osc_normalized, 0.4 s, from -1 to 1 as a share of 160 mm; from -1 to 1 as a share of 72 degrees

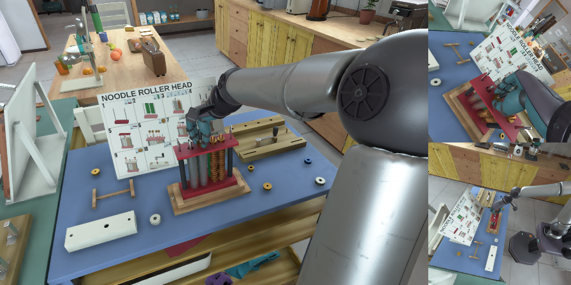R 592 -21 212, 5 0 -100, 91 41 4, 13, tips 15 31 124, 21 59 125, 4 59 125, -13 53 122, -27 55 109. Base. Camera 42 121 645, 75 -25 -61, -34 -94 -3

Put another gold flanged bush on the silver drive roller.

[-0.003, -0.006, 0.022, 0.000, 0.000, 0.000, 0.67, -0.009, -0.107, 0.028, 0.004, 0.060, 0.014, -0.004, 0.051, 0.014, 0.000, 0.011, 0.000, -0.001, 0.013, 0.000, 0.000, 0.000, 0.000]
